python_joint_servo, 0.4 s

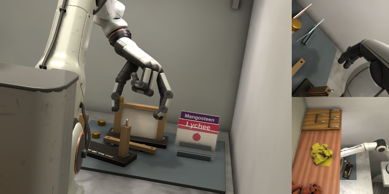R joints -4 31 79 -76 122 57, 579 -85 164, -37 2 -93, -15 -99 3, 104, tips 22 5 176, 34 132 178, 9 128 178, -14 57 94, -30 56 85. Torso joints 522. Base. Camera -702 -247 563, 96 11 -27, 14 -98 12
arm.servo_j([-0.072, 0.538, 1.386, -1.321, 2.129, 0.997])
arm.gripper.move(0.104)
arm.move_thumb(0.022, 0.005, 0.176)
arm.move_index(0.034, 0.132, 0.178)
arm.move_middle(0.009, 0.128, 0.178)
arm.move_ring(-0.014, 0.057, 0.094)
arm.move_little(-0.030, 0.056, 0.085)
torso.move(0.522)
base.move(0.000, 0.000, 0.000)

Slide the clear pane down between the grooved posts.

arm.servo_j([-0.061, 0.437, 1.535, -1.257, 1.779, 1.042])
arm.gripper.move(0.070)
arm.move_thumb(0.022, 0.023, 0.177)
arm.move_index(0.034, 0.113, 0.178)
arm.move_middle(0.009, 0.108, 0.178)
